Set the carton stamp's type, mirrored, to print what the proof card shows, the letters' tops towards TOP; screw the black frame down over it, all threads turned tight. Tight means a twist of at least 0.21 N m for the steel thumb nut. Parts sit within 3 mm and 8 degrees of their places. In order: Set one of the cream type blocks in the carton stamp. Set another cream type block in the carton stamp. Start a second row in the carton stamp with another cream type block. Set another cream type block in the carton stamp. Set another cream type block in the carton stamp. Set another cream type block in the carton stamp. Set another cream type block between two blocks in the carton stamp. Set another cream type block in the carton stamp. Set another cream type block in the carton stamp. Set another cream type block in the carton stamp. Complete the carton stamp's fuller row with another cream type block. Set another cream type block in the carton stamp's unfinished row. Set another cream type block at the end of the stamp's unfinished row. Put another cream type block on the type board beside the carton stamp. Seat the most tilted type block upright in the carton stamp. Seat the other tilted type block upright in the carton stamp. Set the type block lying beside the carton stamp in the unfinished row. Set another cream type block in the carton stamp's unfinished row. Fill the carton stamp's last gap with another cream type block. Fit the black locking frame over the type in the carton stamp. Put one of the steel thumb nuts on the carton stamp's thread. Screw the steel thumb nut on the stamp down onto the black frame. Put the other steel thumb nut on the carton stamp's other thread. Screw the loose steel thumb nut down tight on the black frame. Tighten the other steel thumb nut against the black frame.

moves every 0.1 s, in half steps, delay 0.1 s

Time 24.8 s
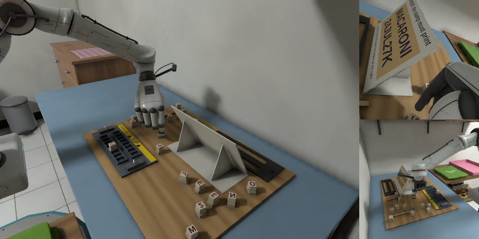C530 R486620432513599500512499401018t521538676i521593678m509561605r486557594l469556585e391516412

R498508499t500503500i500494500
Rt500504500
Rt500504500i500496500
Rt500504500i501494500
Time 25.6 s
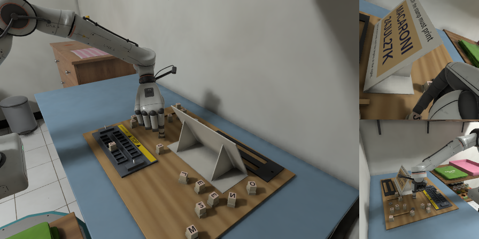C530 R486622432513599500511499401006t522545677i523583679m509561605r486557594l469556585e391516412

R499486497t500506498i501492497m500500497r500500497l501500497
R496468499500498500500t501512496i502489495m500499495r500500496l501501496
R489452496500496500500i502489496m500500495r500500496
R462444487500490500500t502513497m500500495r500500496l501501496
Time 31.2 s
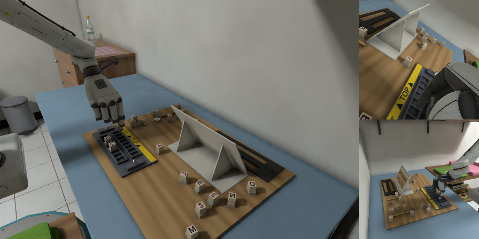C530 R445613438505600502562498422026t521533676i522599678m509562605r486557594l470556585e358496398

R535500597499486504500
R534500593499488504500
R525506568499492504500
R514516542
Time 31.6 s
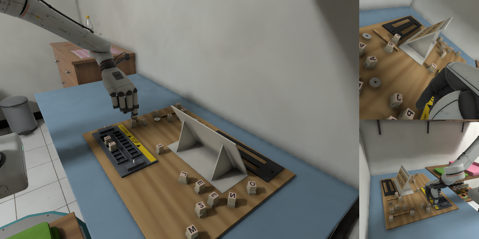C530 R452613459501600499569499427026t522533676i521599678m509562605r486557594l470556585e367502411

R507516516503496499500
R501506503
hold
hold
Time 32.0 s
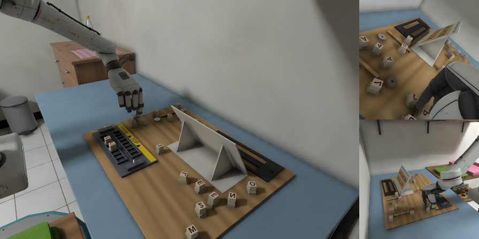C530 R453616463501600499570499429026t522533676i521599678m509562605r486557594l470556585e368503413

hold
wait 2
R500498496
hold
hold
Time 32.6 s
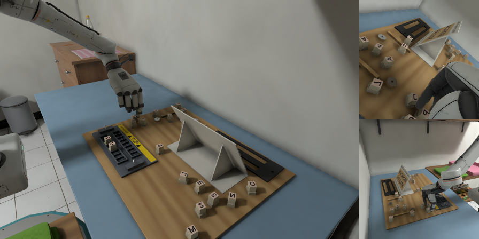C530 R453616463501600500570499429026t522533676i521599678m509562605r486557594l470556585e368503413

hold
R499506497t500505500i500495500
R499516497
R499522497i500494500
R499522497t500504500i500494500
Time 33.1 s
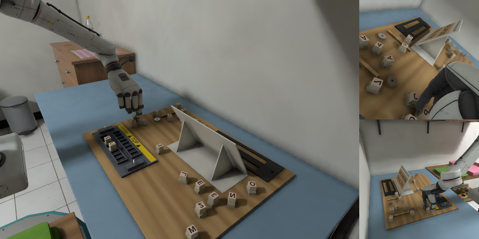C530 R453618462501600500570499429020t522537676i522596678m509561605r486557594l470556585e369504414

R499516497i500494500
R499508497t500504500i500494500
Rt499504500i500494500
Rt499504500i500494500
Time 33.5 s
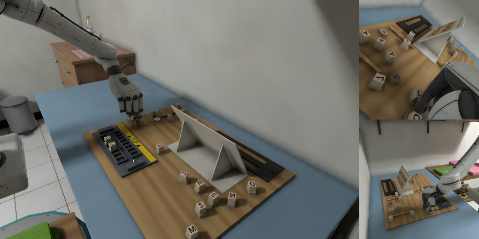C530 R453622462501600499570499429013t522541677i522589678m509561605r486557594l470556585e369505415

Rt500504500i501494500
Rt500504500i501494500
Rt500504500i501494500
Rt500502499i500496498
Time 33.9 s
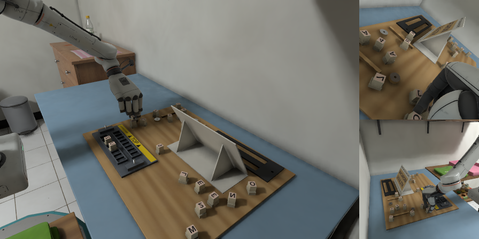C530 R453622462501600500570499429006t521545677i523583679m509562605r486557594l470556585e369505414

R501494498t501507498i501492497m500500497r500500497l500500497
R499488497t502512496i502488495m500499495r500500496l501500496
R500468496500502500500t501513496m500500495r500500496
R499450487t501513496i502488496m500500495r500500496l501501496
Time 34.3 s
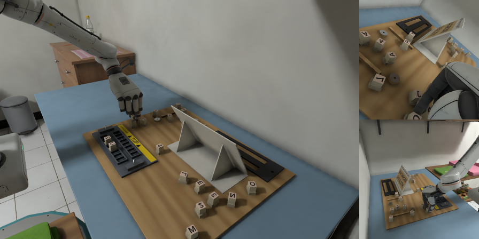C530 R453620462501600499570499429004t521546676i523581678m509561602r486557590l470556582e368504413

R503444458500504500500t501513497m500500495r500500496
R508448426500506500500r500501496l501501497
R510466399500506500500m500500496r500501496l500501497
R510486381499508502500m500500496r500501496l500501497
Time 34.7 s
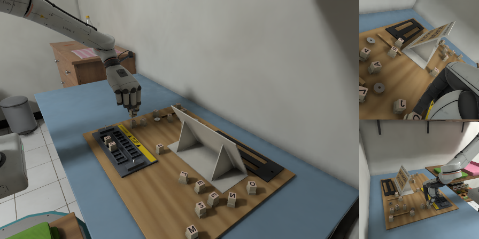C530 R455609451501600500568499427004t521546676i523581678m509562597r486557586l470557578e363498403

R510500375499510502500
R510500375498510499500m500500496r499501497l500501497
R510498377498510499500
R510500388498510499500m500501497r499502498l500501498
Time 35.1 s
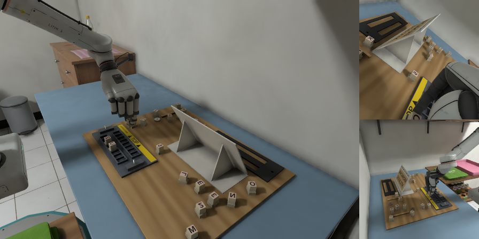C530 R457608424500600500563500422004t521546676i523581678m509562592r486558582l470558574e358495392

R507506417
R504512452496504499500m500502498r500502498l500501499
R502510477
hold
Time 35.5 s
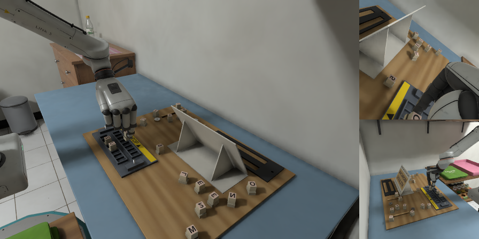C530 R458610409500600500559500420005t521546676i523581678m509564589r486560580l469559572e357494389

hold
hold
hold
hold
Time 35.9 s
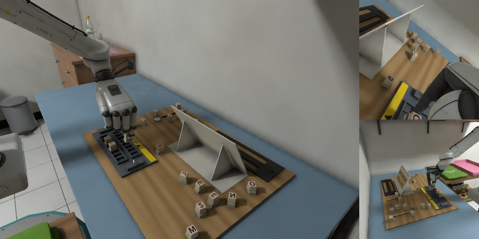C530 R458610409500600499559499419005t521546676i523581678m509564589r486560579l469560572e357494389

hold
R499500502
hold
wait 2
R497510497500502500500
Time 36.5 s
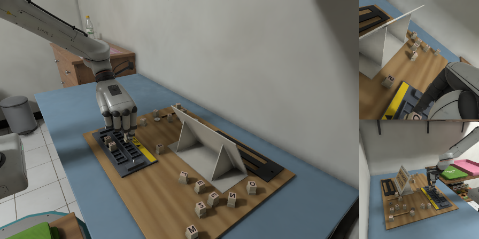C530 R458611409500600499559499419005t521546676i523581678m509564589r486560579l469560572e358494389

R497524497500506500500
R497530497
R498528499500502500500
R498522499
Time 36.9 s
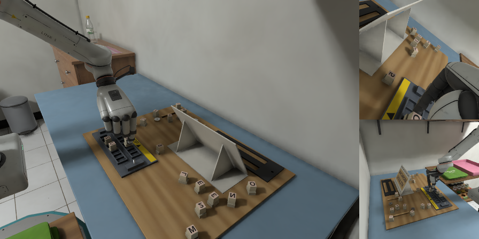C530 R458617409500600499557499418005t521546676i523581678m509564589r486560579l469560572e361495391

R500516500
R499512497
R499508497
hold
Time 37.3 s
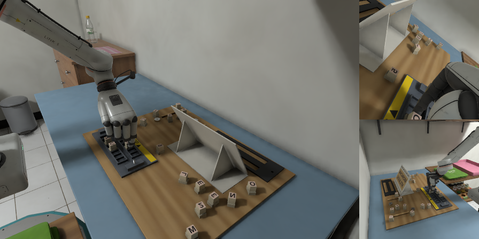C530 R458620409500600499557499418005t521546676i523581678m509564589r486560579l469560572e362495392

hold
hold
R500500500t501506498i501494498
Rt499500500i500499500
Rt500499500i500501500
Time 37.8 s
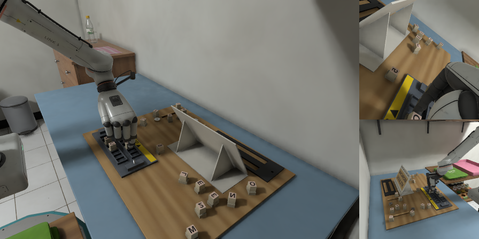C530 R458620409500600499557499418006t521545676i523581678m509564589r486560579l469560572e363496392

Rt500499500i500502500
Rt501498500i500502500
Rt500497500i499503500
Rt500492500i498511500m500498506r500500504l501497503
Rt500488500i499515500m500499505r500498505l500498504
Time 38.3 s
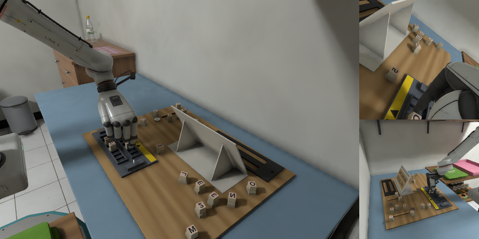C530 R458620409500600499557499418013t521541677i522586678m509564590r486560580l469559573e363496392

Rt500492500i499513500m500498511r500497510l501497508
Rt500497500m500500506l500499505
Rm500501506r500500505
Rm500500503r500500503l501500502
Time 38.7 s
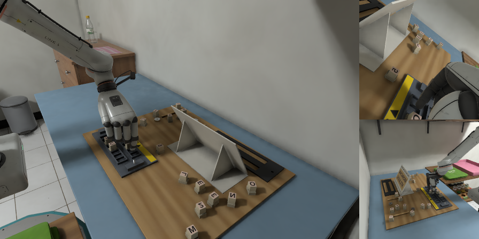C530 R458620409500600499557499418027t521533677i521600678m509562600r486558590l469556580e363496392

R500486500m499500503r500500503l501500502
R503462503m499500503r500500503l501500502
R513438520500496500500m500500503r500500502l500500503
R531420542499492502500m500500503
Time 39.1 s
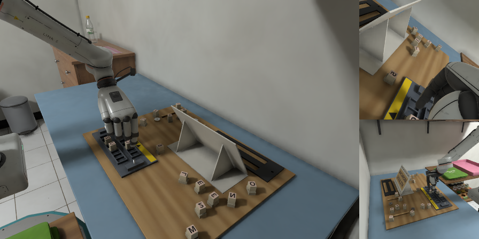C530 R460612411501600499558499418027t521533677i521600678m509562603r486558593l470556583e360495391

R543414560499490504500
R552412570499488504500l501499501
R559420573499488504500
R572428573499488504500
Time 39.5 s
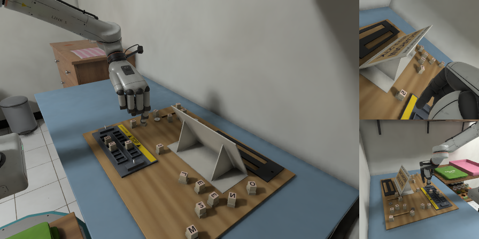C530 R471593425498600497564499423026t521533677i521600678m509562605r486557593l470555585e365497395

R586450566497488503500
R603474555497488503500
R609508539499490504500
R610538520499494502500
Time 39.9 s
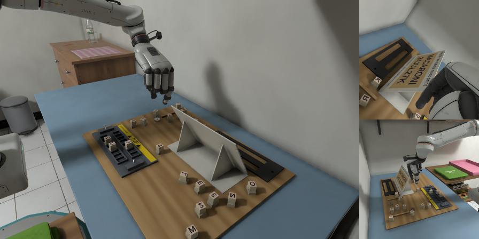C530 R492587438494600494570500429026t521533677i521600678m509562605r486557593l470555585e382507406

R608562504500496500500
R600576492498498499500
R595582483
R589584481499500497500
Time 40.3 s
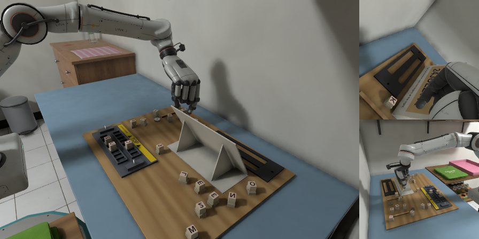C530 R513602437492599492571500430026t521533677i521600678m509562605r486557593l470555585e401526412

R571576483
R542562491501500498500
R519536495
hold
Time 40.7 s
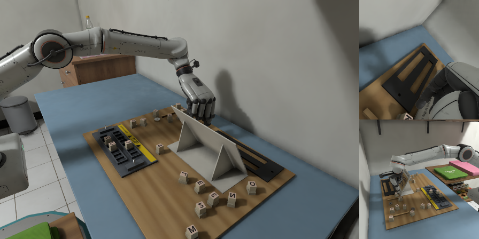C530 R524615435492599491571500430026t521533677i521600678m509562605r486557593l470555585e410540414

R501502498
hold
hold
R498508499t500505500i500494500
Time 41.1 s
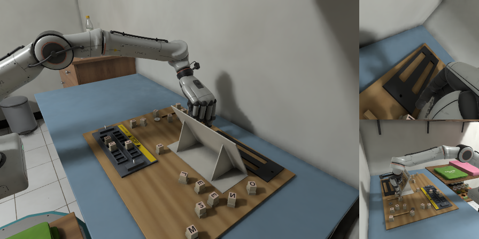C530 R524616435493599492571499430026t521533677i521600678m509562605r486557593l470555585e410540414

R496516499
R496524500t500505500i500494500
R498524499t500504500i500493500
R498518499t500504500i500494500
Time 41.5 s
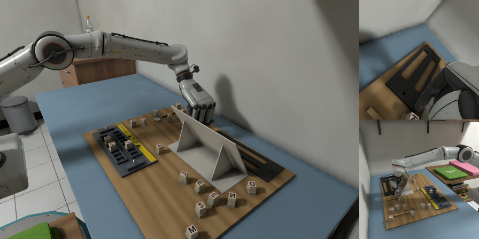C530 R524621435493599492571499430017t521539677i522593679m509562605r486557593l470555585e411540414

R498508499t500504500i500493500
R498500499t500504500i501493500
Rt500504500i501493500
Rt500504500i501493500
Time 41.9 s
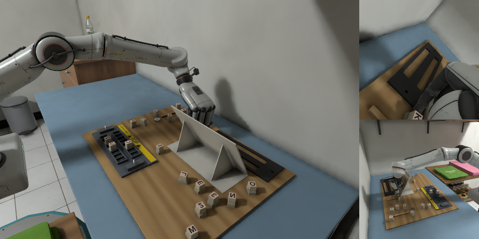C530 R524622435493599492571499430008t522544677i523584679m509562605r486557593l470555585e411541414

Rt500504500i501493500
R498494499t500502499i500496498
R498486499t500507498i501492497m500500498r500500498l500501498
R498468499t501512496i502489495m500499495r500500496l501500496
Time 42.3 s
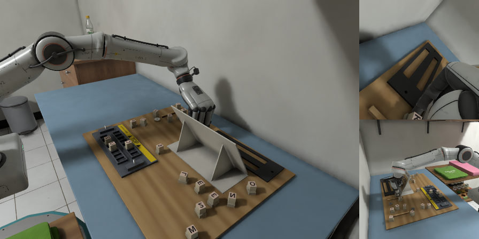C530 R524621435493599492571499430006t521545677i523581678m509562605r486557593l470555584e411540414

R493448502t501514496i502488496r500500496l501501496
R477432508m500500495r500500496l501501496
R460426519m500500495r500500496l501501496
R432442531500502500500r500500496
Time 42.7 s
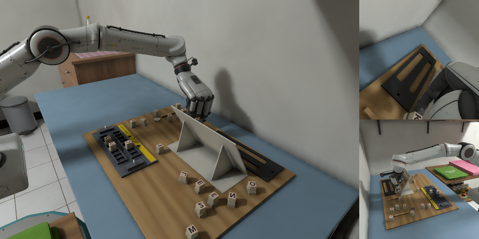C530 R520608438493599492571499430004t521546676i523581678m509562599r486557588l470557579e406533414

R407468541499504502500i502487496m500500496r500501496l500501497
R390488540497506501500m500500496r499501496l500501497
R382498533499506502500
R376502520499506502500m500500496r499501496l500501497
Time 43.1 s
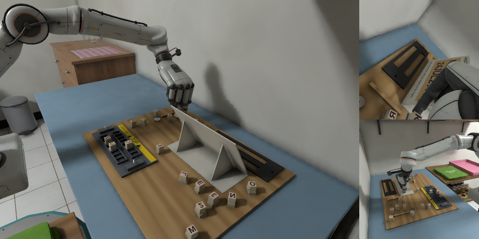C530 R497604446494599492569499427004t521546676i523581678m509562594r486558583l470558575e392518414

R377502506499506502500
R376506492499506504500m500501497r500502498l500501498
R379506480499506504500
R380508466500506504500m500502498r500502499
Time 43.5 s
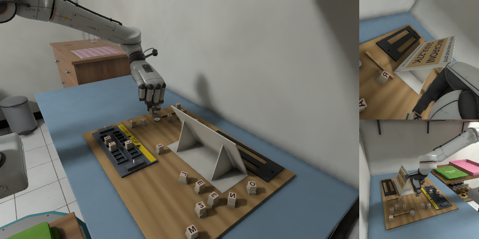C530 R471605445494600492566498425005t521546676i523581678m509563590r486559580l469559573e376505409

R382508456500508504500
R388508447499508504500
R390510442499506504500
R396510442499506504500
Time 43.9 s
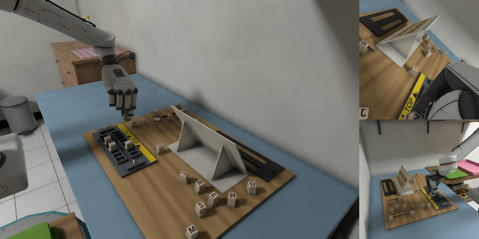C530 R446607434494600493562499422005t521546676i523581678m509565589r486560580l469559572e360496398

R403510445499506504500
R430512460499506504500
R460516476
R483512489
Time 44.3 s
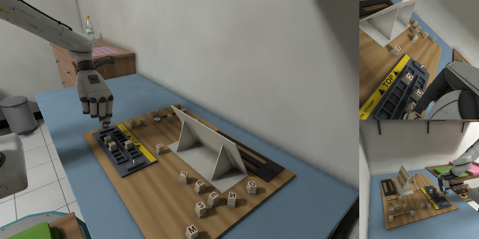C530 R431610426493600493560499420005t521546676i523581678m509565589r486560580l469559572e350493390

hold
hold
hold
R501516498500506500500
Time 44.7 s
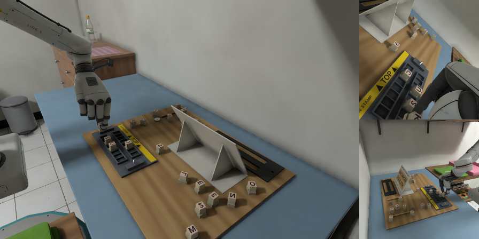C530 R430610425492599493559499420005t521546676i523581678m509565589r486560580l469559572e351493390

R501532496500510500500
R501536496
R499528497500502500500
R499522497t503512497
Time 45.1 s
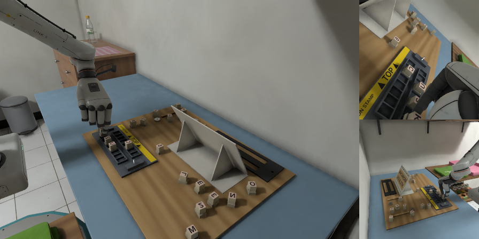C530 R430617425491599493556499417005t521546676i523581678m509565589r486560580l469559572e354494394

R499516497
R500512500
R501508498
R501504498
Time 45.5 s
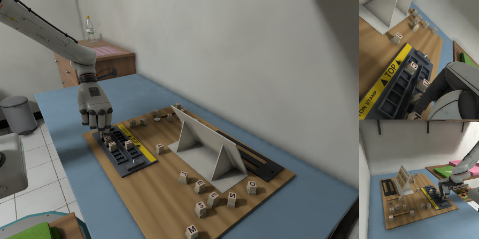C530 R430621425491599493556499417006t522545676i523580678m509565589r486560580l469559572e356495395

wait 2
Rt501506498i501494498
Rt500499500i500499500
Ri500501500
Rt500499500i500502500
Rt500499500i499503500
Rt500498500i499503500
